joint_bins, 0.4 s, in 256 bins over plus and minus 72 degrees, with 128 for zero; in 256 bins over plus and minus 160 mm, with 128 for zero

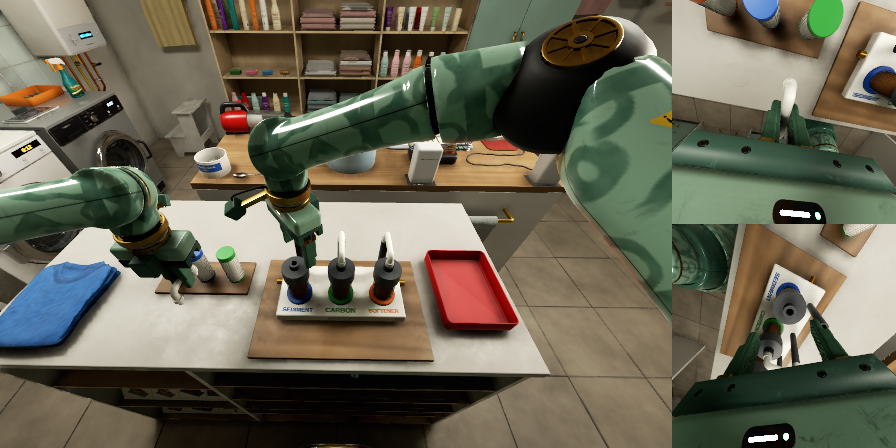R joints 114 -8 -118 78 141 -79 149, 435 76 211, -1 -1 -100, 79 61 -1, 70. L joints 94 66 -100 120 114 -97 84, 387 299 169, 0 -1 -100, -1 -100 1, 11. Torso joints 409. Base. Head 0 45. Camera 125 2 589, 71 0 -71, 1 -100 0

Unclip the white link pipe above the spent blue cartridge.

126 124 128 122 130 125 127 162 117 133 127 123 115 139 116 1 128 128 128 128 128 128
